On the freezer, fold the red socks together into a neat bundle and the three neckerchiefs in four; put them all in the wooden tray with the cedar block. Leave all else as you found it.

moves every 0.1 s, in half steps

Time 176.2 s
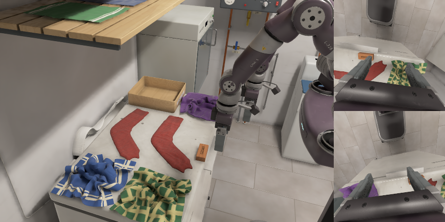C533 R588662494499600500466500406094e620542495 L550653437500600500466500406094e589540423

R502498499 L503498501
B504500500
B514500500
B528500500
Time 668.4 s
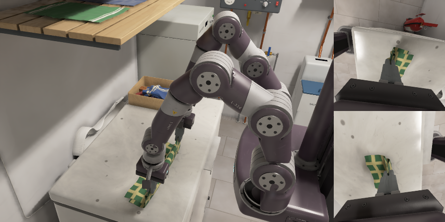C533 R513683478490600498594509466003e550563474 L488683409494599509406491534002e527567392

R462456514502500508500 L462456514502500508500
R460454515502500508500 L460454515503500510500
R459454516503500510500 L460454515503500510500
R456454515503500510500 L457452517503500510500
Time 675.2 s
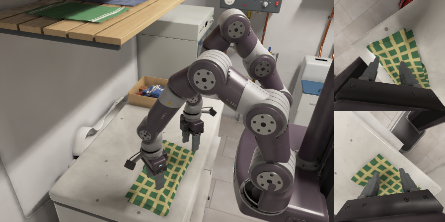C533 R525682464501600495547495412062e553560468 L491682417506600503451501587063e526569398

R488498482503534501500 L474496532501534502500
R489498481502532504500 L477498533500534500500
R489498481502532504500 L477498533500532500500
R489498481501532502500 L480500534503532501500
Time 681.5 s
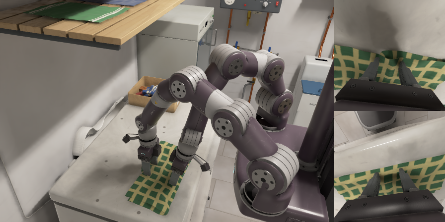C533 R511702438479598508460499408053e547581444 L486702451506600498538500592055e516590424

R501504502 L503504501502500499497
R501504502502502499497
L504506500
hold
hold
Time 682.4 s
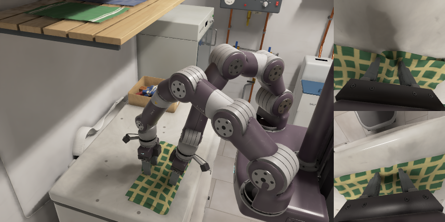C533 R511702439480598508459499409050e547581444 L487702451506600498539500592051e516590425

hold
hold
R501504502502500499500
R501504502502500499496 L504506498499500498496
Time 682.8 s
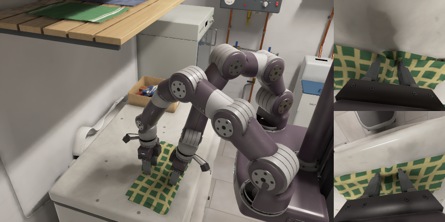C533 R511702438480598508460500409047e547581444 L487702451506600498539500592048e516590425

hold
R504506503500500500496 L503504501502500499496
hold
R504504503502500499496 L504506498501500497497
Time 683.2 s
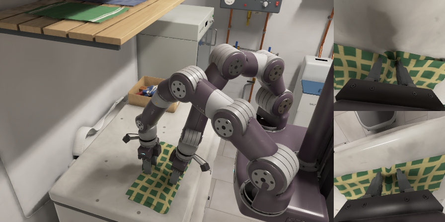C533 R511702438479598508460499408040e547581444 L486702451506600498539500592040e517590425

hold
R503506501 L503506501500500500497
L503506501500500500490
R504506503500500500496
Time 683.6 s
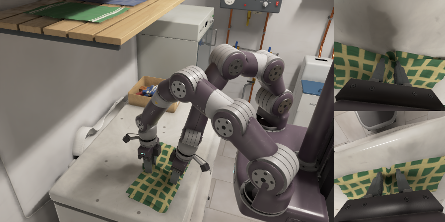C533 R511702438480598509460500408037e547581444 L486702451506600497539500592028e517590425

L504504498501500497506
hold
R503504501 L503506501
hold
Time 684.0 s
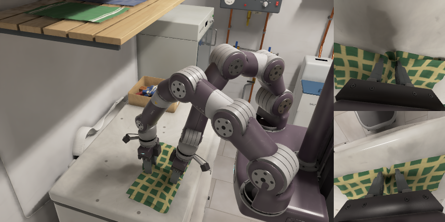C533 R511701438479598508460499408033e547581444 L487702451506600497539500592034e516591425

L502506499502500499497
R501506502
hold
R504506503502500499496
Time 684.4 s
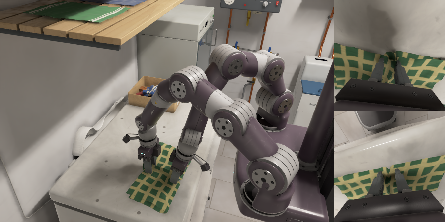C533 R511702438479598508460499408033e547581444 L486702451506600498539500592031e516590424

L504506500500500500497
R503504501 L504506500500500500496
hold
R503506501500502500496 L502504499501500497500
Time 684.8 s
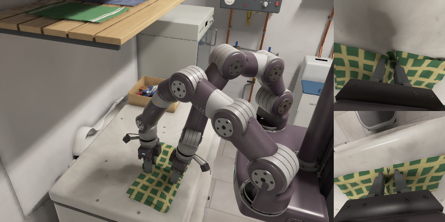C533 R511701438480598509460500408030e547581444 L487702451505600498539500592027e517590425

L502504499501500497497
L503506501501500497496
hold
R504504503502500499496 L503506501500500500500
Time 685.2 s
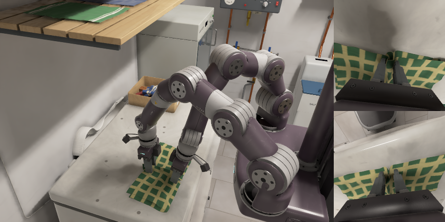C533 R511702438479597509459499409026e547581444 L487702451506600498539500592024e516591424

L503506501500500500497
hold
R502506504
R501506502500500500496
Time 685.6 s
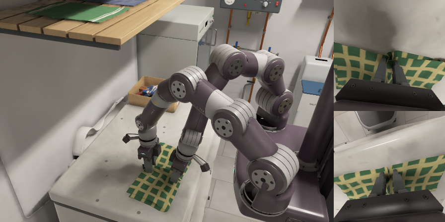C533 R511702438479597509459500409023e547581444 L487702451506600497538500592021e516590425

L502504499502500499497
R504504503
L504506500
R503506501502500499497 L504506500
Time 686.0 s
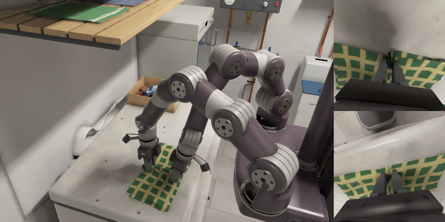C533 R511701439479597509459499409019e547581444 L487702451506600498538500592019e516590424

R503506501502500499509
L502506499499500498496
R503504501500500500497
hold
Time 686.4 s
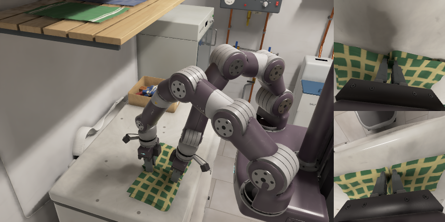C533 R511701438479597509459500409018e547581444 L487702451506600497538500592016e516590425

R503506501500500500496
R503506501500500500495 L502504499502500499496
hold
R501504502501500497497 L503506501500500500494
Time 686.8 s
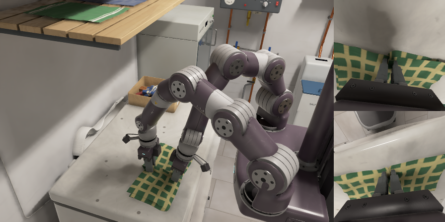C533 R511701438479597509459499409012e547581444 L487702451506600498538499592015e516590424

hold
R503506501500500500497
hold
L502506499499502498493
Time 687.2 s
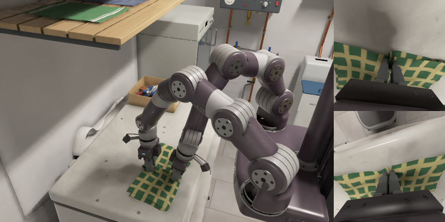C533 R511701439479597509459500409008e547581444 L487702451506600498538500592013e516590424

hold
R503504501
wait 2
R500506500
hold
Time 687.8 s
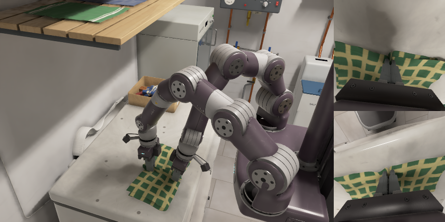C533 R511701439479597509459500409008e547581444 L487702451506600497539500592004e516591425

hold
R503504501
hold
R500506500
hold
hold
R503504501
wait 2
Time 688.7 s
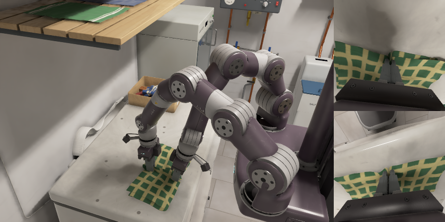C533 R511701439479597509459500409007e547581444 L487702451506600497539500592004e516591425

R500506500
hold
R503504501
hold
hold
R500506500
hold
R503504501
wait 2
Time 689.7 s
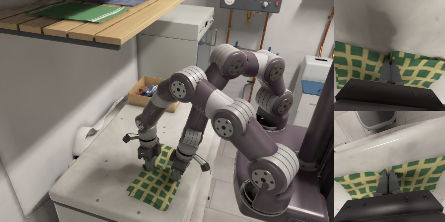C533 R511701439479597509459500409007e547581444 L487702451506600497539500592004e516591425

hold
R500506500
hold
hold
R503504501
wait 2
R500506500
hold
R503504501
